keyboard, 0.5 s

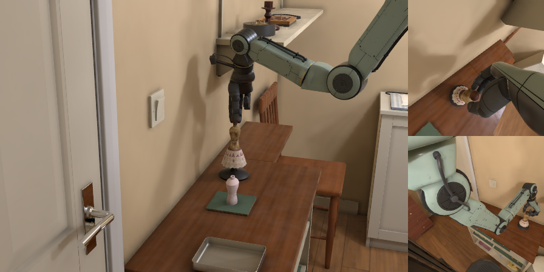R 110 500 1688, -2 94 -34, 6 35 94, 34, tips 19 30 149, 31 82 149, 8 82 149, -14 48 79. Camera 713, 0 32 95, 100 -1 0

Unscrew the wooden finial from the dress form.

> e1 x13 thumb 0 8 0 index 0 -7 0 middle 0 -7 0
